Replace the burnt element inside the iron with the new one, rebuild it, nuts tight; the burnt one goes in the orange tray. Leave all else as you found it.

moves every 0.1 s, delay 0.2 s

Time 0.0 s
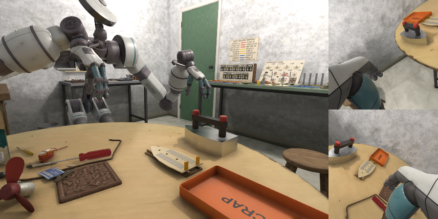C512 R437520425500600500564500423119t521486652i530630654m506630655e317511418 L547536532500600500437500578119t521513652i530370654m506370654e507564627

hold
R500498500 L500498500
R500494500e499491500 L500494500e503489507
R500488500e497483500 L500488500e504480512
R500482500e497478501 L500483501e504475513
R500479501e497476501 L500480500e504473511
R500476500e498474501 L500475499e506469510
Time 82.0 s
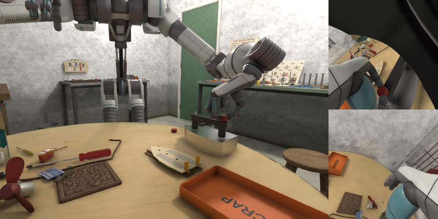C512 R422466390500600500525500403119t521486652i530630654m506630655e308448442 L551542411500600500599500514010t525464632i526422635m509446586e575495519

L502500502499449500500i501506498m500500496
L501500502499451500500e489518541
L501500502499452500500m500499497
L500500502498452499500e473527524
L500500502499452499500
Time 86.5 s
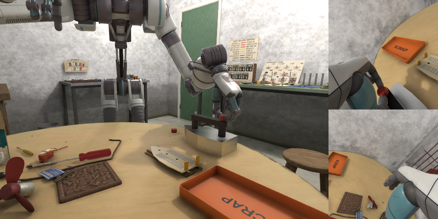C512 R422466391500600500525500403119t521486652i530630654m506630655e308448442 L553542413498600500452499588010t524464633i527423635m509444579e549523547

L498498500501477497500
L499499499501493498500
hold
hold
Lt501497499i501503499
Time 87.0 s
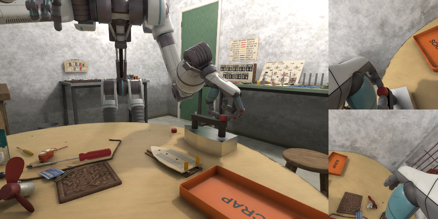C512 R422466391500600500525500403119t521486652i530630654m506630655e308448442 L552542414500600500414500551010t524464633i526423635m509444579e527531535

L500499499501498499500t499500500i500501500
Lt500501500i500499500
L500499500500502500500
L501500499500523501500t501501499i500499499
L501501498500545501500t501502499i500499499
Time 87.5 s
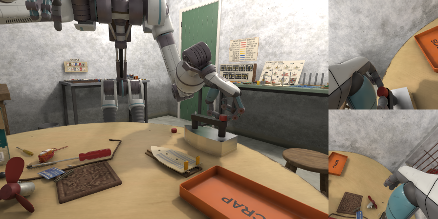C512 R422466391500600500525500403119t521486652i530630654m506630655e308448442 L552542413501600500414501550012t523465633i526421636m509444579e527531534

L502500499500555501500t500506500i499495500m500500501
L502499500499555501500t500506501i499493500m500501506
L501499499499554502500t500503501i499495500m500500507
L500499498499553502500t500499500m500500507
L500499498500551503500m500500507
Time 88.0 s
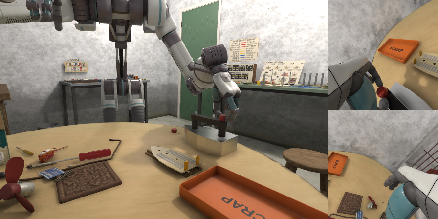C512 R422466391500600500525500403119t521486652i530630654m506630655e308448442 L552542413502600501480500598021t524471633i526415635m509445583e551522547

L500499498500550503500t500498500m500501506e535468483
L500499498500550503500
L500499498500550502500m500500502
L499499498500551502500i500501500m500500501e507483455
L498499499501554502500t500496500i500504500
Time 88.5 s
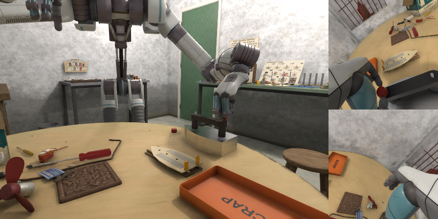C512 R422466391500600500525500403119t521486652i530630654m506630655e308448442 L552542412502600500569499573019t524469633i525414635m509446592e574504541

L497499499501556501500t500493500i501508500
L499498498501541501500t500490500i501510500
L500498499502518501500t500501500i500501500
L499499501501506500500t500501498i500500498m500500498
L500500501501501500500t501499497i501503497m500501496
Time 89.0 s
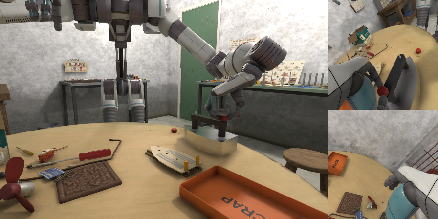C512 R422466391500600500525500403119t521486652i530630654m506630655e308448442 L551542411499600499600501496010t524463634i526421636m509446592e575495517

L501500500501481500500t501496498
L501501500500457499500t501495499i501505499m500500496
L502500502500447499500t500495499i500505499m500500496
L503499503499447500500m500500496e499517553
L501500502498448500500t501495499i501505498m500500496e483529547
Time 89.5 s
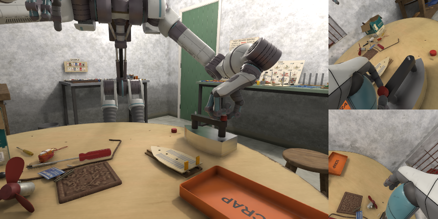C512 R422466391500600500525500403119t521486652i530630654m506630655e308448442 L552542411501600501594499534010t524464632i526421634m509446588e575497524

L500501502498449500500i501506498m500500496e471535540
L500500502498450500500m500500496
L500500502499450499500t502495499m500500497e464531522
L499501503499449498500
L499500502499447498500m500499498
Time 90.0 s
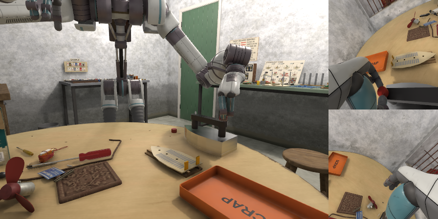C512 R422466391500600500525500403119t521486652i530630654m506630655e308448442 L553542412499600501527500596009t523463632i526422635m509446581e567510546

L499500502500446498500
L498500502500444498500
L498500501500442498500m500499499
L498500500500456497500t500498499i500502499
L498500500501478497500t500499500i500499500m500500501
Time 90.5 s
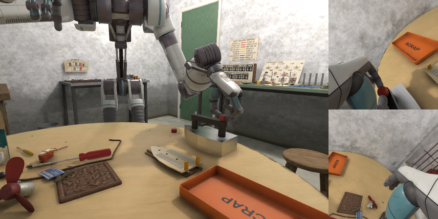C512 R422466391500600500525500403119t521486652i530630654m506630655e308448442 L552542413498600500433499574010t524463633i526422635m509445579e538528543

L499500500501492498500t501500500m500501501
Lt501501500
L501500499501514499500t501502500i500499500
L501501498501538500500t501502500i500498500
L502501498500553500500t500505501i499496500
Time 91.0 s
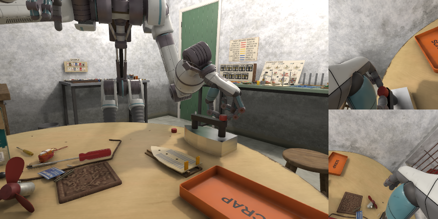C512 R422466391500600500525500403119t521486652i530630654m506630655e308448442 L552542413500600500414500552011t523464633i526420635m509445579e524532534

L502499499499556501500t500505500
L502499500499554502500
L501499498499553502500t500500499i500498500m500501506
L500499497499552502500t500499500i500499500m500500507
L500499498500551503500m500499509e542466488
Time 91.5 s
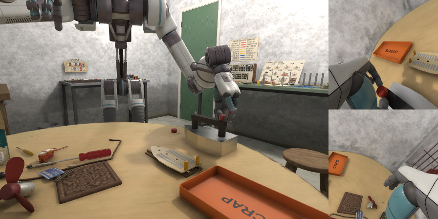C512 R422466391500600500525500403119t521486652i530630654m506630655e308448442 L552542413502600501492499600019t524470633i525416635m509446580e552521548

L500499498500550503500m500499508
L500499498500550503500e520477467
L499499498500551502500
L498499498501553502500t500497500i500503500m500500502
L498498498501556501500t501494500i501507500
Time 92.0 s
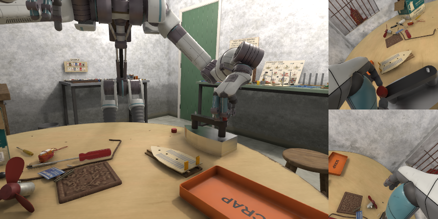C512 R422466391500600500525500403119t521486652i530630654m506630655e308448442 L552542412501600499576500564019t524469633i525415635m509445592e573504539

L499498499501547501500t500491500i501510500
L499498499501525501500t500490500i500505500
Lt500503500i500501499
L500499501501501500500t500502499i500502498m500500498
Lt501499498i501505497m500501496
